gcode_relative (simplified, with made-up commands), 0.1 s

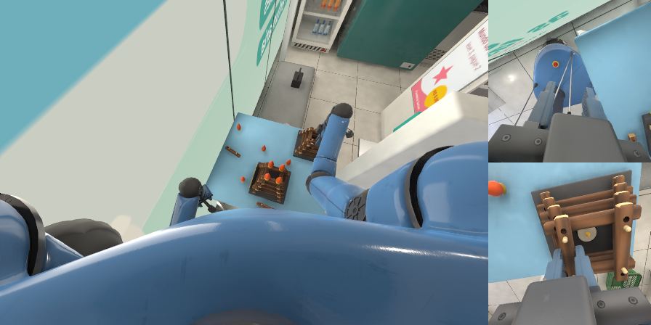R 504 -450 120, 0 0 -100, 91 -42 0, 19. L 265 162 84, 0 0 -100, 50 -86 0, 42. Base. Camera 90 -6 860, 41 -5 -91, -11 -99 0

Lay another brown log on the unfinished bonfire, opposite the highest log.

T1 G91 G1 X0.0 Y0.0 Z0.0 A0.0 B0.0 C0.0 S33.0
